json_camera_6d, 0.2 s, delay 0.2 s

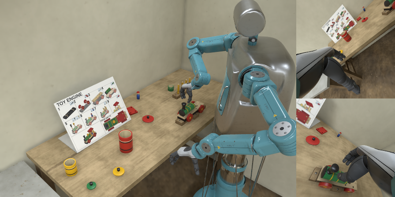R 232 3 1752, -2 83 56, -50 -49 71, 38, tips 15 20 124, 22 73 125, 4 73 125. L 163 299 1249, 0 85 53, 81 31 -50, 96, tips 15 12 123, 21 -106 124, 4 -106 125. Base. Camera 1092, -1 -85 -53
{"right": {"position": [0.232, 0.003, 1.752], "rotation": [-0.864, 0.272, -0.423, -0.503, -0.492, 0.711], "gripper": 0.038, "thumb": [0.015, 0.020, 0.124], "index": [0.022, 0.073, 0.125], "middle": [0.004, 0.073, 0.125]}, "left": {"position": [0.163, 0.299, 1.249], "rotation": [0.587, -0.432, 0.685, 0.810, 0.311, -0.498], "gripper": 0.096, "thumb": [0.015, 0.012, 0.123], "index": [0.021, -0.106, 0.124], "middle": [0.004, -0.106, 0.125]}, "base": [0.000, 0.000, 0.000]}

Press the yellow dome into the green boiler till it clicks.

{"right": {"position": [0.231, 0.003, 1.752], "rotation": [-0.864, 0.272, -0.423, -0.503, -0.491, 0.711], "gripper": 0.039, "thumb": [0.015, 0.020, 0.124], "index": [0.022, 0.073, 0.125], "middle": [0.004, 0.073, 0.125]}, "left": {"position": [0.162, 0.299, 1.250], "rotation": [0.587, -0.432, 0.685, 0.809, 0.310, -0.499], "gripper": 0.096, "thumb": [0.015, 0.012, 0.123], "index": [0.021, -0.106, 0.124], "middle": [0.004, -0.106, 0.125]}, "base": [0.013, 0.004, -0.186]}
